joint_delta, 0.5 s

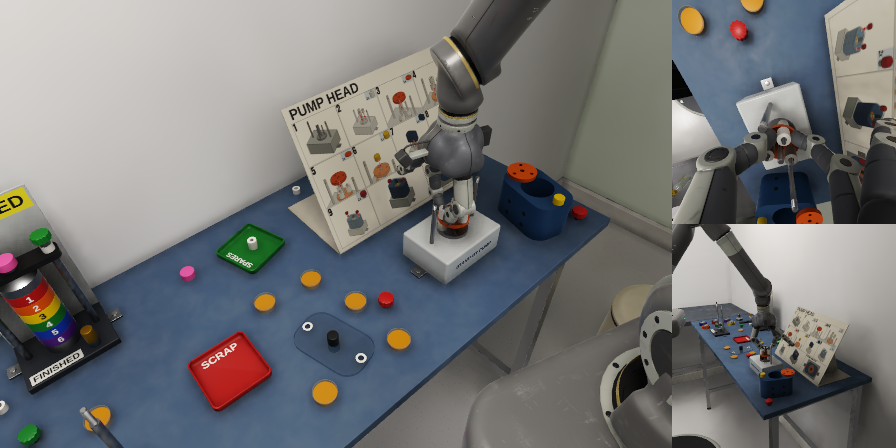R joints 19 31 13 116 -21 38 -5, 547 -67 120, 4 0 -100, 100 -6 4, 17, tips 0 -21 176, 30 119 162, 0 19 178, -30 125 157. Torso joints 858. Base. Camera -13 329 703, 70 -23 -68, -37 -92 -7

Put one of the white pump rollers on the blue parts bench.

R501498500501501500499483t500517492i500490507m500474488r500486512 B500500500
